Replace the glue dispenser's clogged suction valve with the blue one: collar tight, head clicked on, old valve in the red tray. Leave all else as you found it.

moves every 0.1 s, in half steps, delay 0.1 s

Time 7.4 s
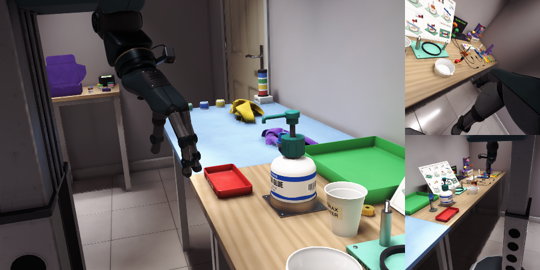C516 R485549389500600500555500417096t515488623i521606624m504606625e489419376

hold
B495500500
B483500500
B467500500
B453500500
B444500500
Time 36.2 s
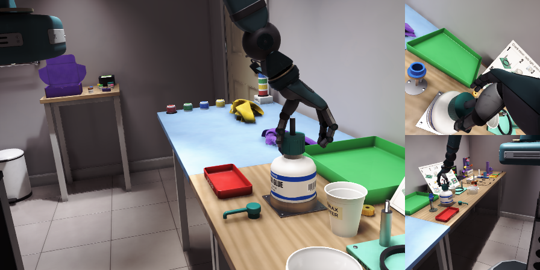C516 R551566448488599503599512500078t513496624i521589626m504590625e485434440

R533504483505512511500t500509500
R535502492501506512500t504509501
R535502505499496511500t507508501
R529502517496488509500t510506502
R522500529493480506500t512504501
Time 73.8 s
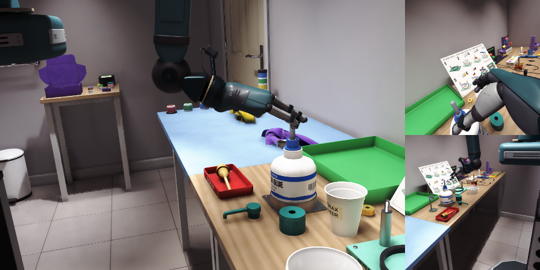C516 R536550440562557553565500424096t515489623i520605625m504595626e486434433

hold
R492500471500506500500t500509502i500488501m500489500
R482500441500514500500t500510502m500489500
R474502414500520500500i500493500m500489500
R472512404500522500500t500505500i500498499
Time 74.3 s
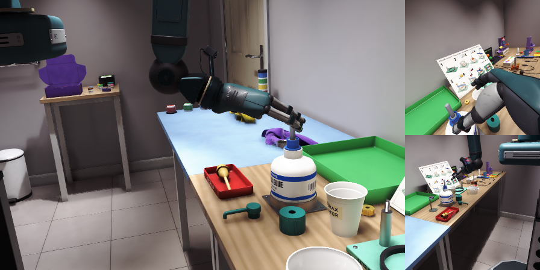C516 R534550435564558550562500421087t515494624i521595626m504597626e485434429

R476538413500520500500t500503500
R481566431500516500500t500503500
R488590458500510500500i500498500m500499499
R494604479t500507501i500494501m500497500
R496608495t500501500i500498501m500499500
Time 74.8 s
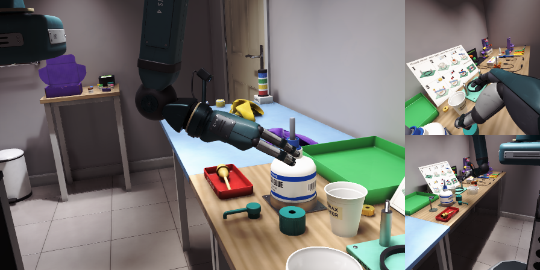C516 R529562416571557540549500413078t515500625i521592625m504592625e487447417

R498606499i500501500m500501500
R499588498
R499566496
R499538496i500501500
R498518499
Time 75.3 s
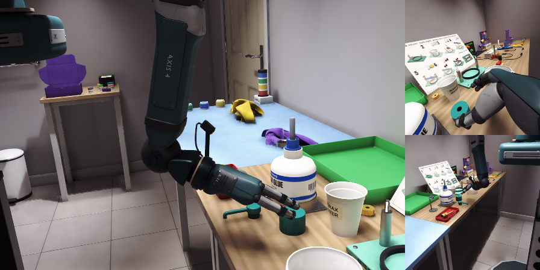C516 R529586416572557540549500413076t515501625i521592625m504592625e489471416

R499506498500500500500
hold
hold
hold
hold
R513514509500498500500t500503500i500496500m500495500
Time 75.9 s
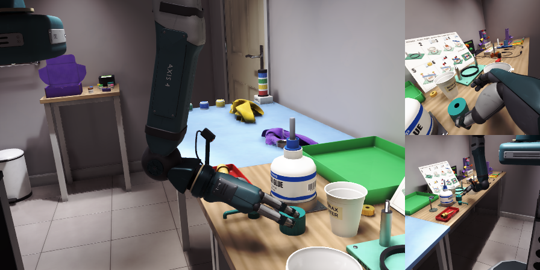C516 R529588415572557540548500413076t515501625i521592626m504592625e489473416

R525528516500496500500
R532538520500494500500i500496500m500495500
R532536518500494500500t500503500i500496500m500495500
R527530515t500503500i500496500m500495500
R520522513500496500500i500496500m500495500
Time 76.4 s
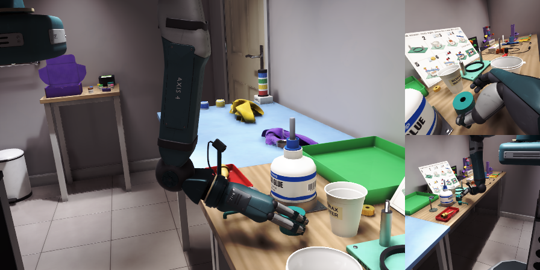C516 R535596419570557543552500415067t515505625i521587626m504586625e489479419

R513514509t500503500i500496500m500495500
R507510504t500503500i500495500m500495500
R504504501t500503500i500495500m500495500
Rt500503500i500495500m500495500
Rt500503500i500495500m500495500
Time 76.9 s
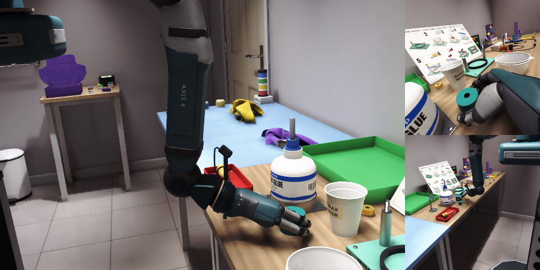C516 R538599421569557544553500415056t515509625i521580626m504578625e488483421

Rt500504500i500495500m500495500
Rt500504500i500495500m500495500
Rt500500499i500494500m500498500
Rt500499500i500494500m500501500
Rt500503500i500498500m500499500
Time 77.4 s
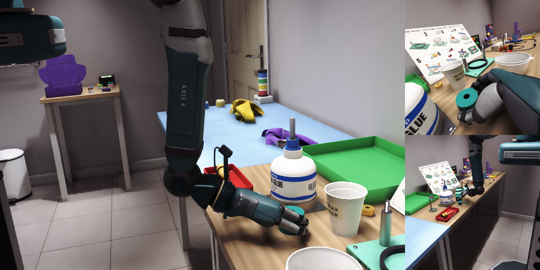C516 R538598421569557544553500415048t515510624i521573626m504573626e488483421

Rt501511499i500496499m500497499
Rt501518498i500493498m500494498
Rt501518498i500491498
Rt501518498i499488498m500492499
hold
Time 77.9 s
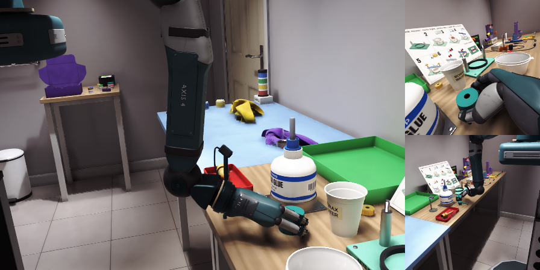C516 R538598421569557544553500415045t515513624i521572625m504573625e488483421

hold
R500480500i500489497m500493498
R500456500
R500432500
R501418502
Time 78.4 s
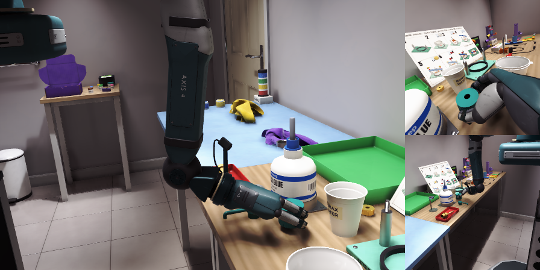C516 R538593421569557544553500415045t515512624i521571625m504572626e489479420

R501406502
R501398502
R501394502
R501394502
R501394502
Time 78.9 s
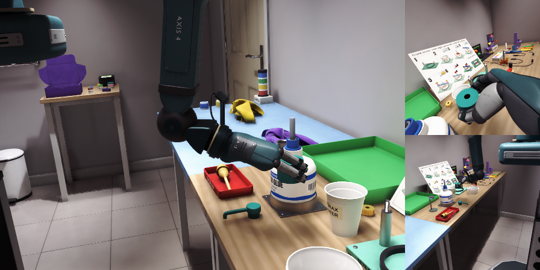C516 R538568421569557544553500415045t515512624i521571625m504572626e490455420

R501394504500498500500
R504398514500496500500
R508404529500494500500
R517424553500488500500
R524446579500482500500
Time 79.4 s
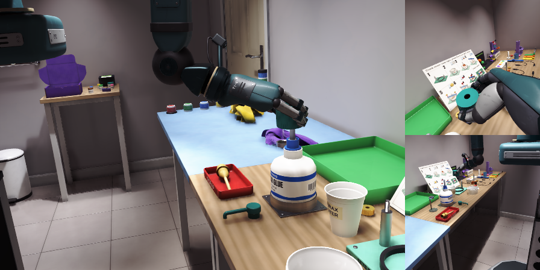C516 R539542424568558546556500417045t515512624i521571625m504572626e482428423

R526474595500480500500
R527494600500478500500
R522526587500482500500
R516550566500486500500
R510560537
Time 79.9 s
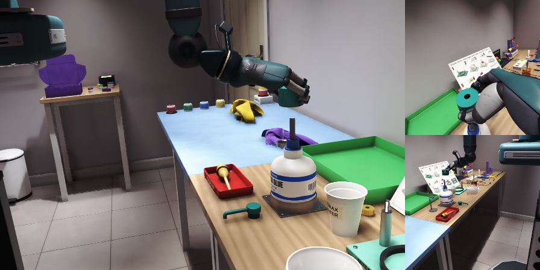C516 R544540446559558556569500427045t515512624i521571625m504572626e481424436

R504554514
R499536502
R498518501
R500508500500500500500
hold
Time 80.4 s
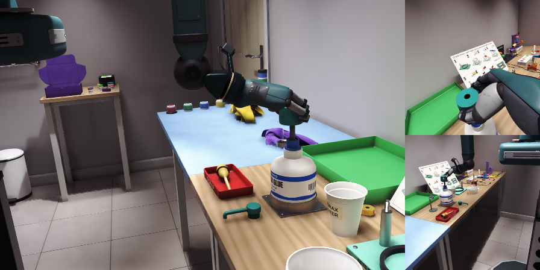C516 R545550450558558557570500429045t515512624i521571625m504572626e486434438

hold
R499498498
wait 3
R502512499
R504524499
R506532498
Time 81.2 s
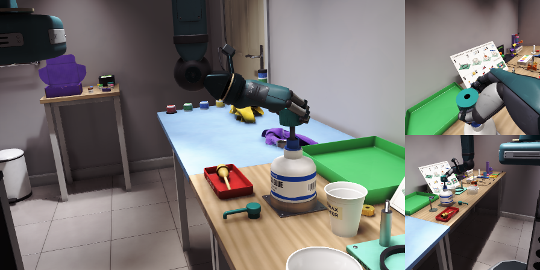C516 R545551449558558557570500429045t515512624i521571625m504572626e486435438

R503530497
R501528498
R499528498
R499530498
R499530498
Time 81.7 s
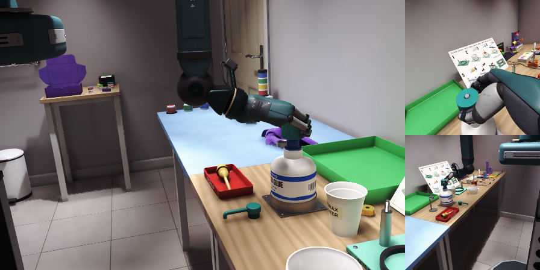C516 R546559449558558557570500429045t515512624i521571625m504572626e489443438

R499532498500500500500
R499530498
R499520498
hold
hold
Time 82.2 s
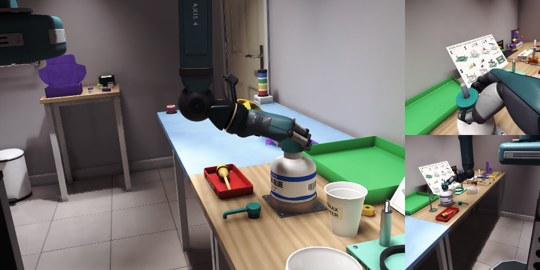C516 R546565449559557557570500429045t515512624i522571625m504572625e490450438

Rt499518498i499490498m501493498
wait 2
Rt499517498i499491498
R501502502t500508499i500496499m500497499
Rt500499500i500501500m500501500
R501502504t500498500i500502500m500502500
R501502504498498501500t500496500i500504500m500504500
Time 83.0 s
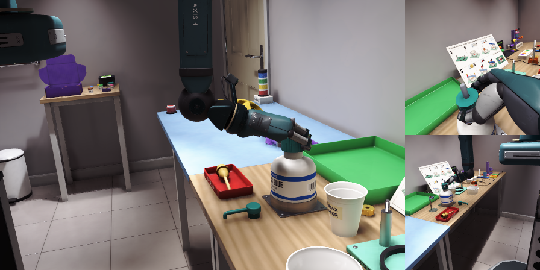C516 R546566449559558557570500429047t516511624i521572625m505573625e490450438

R502500506489494505500t500490500i500515500m500515500
R504496505478488510500i500517500m500519500
R504494507473482514500t500496500i500512500m500513500
R505494509471480514500t500501500m500504500
R505494511471480514500
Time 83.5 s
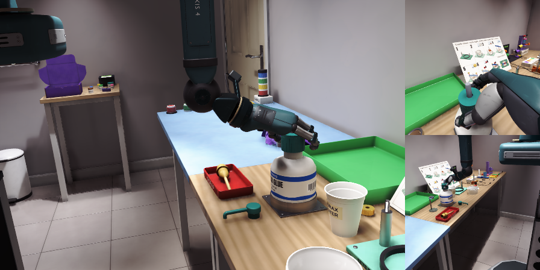C516 R546566450549570553577495436073t515502624i521589625m505591625e489446439

R505494511471478514500
R505496511471478514500
R503496512473476514500
R506496513473476514500
R506496513475476513500
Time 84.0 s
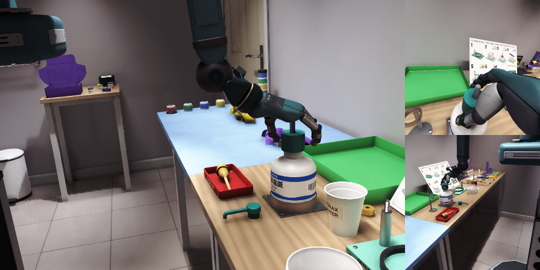C516 R547565453530586540588491454071t515504624i521589625m505590626e487438440

R506496513475476513500
R505496511475474513500
R505496511475474513500
R506496513476472513500
R504498514477472515500
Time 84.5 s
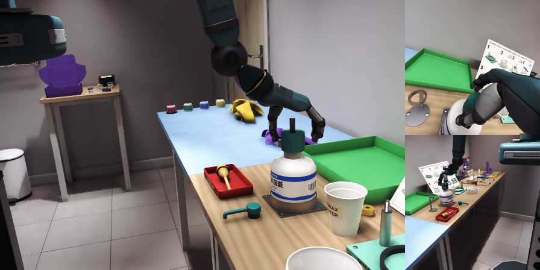C516 R548565455512596524597494478071t515504624i521589625m505590626e485434442

R506498513476472513500
R503498512478472512500
R503498512478470512500
R503498512479470514500
R504498514481470514500
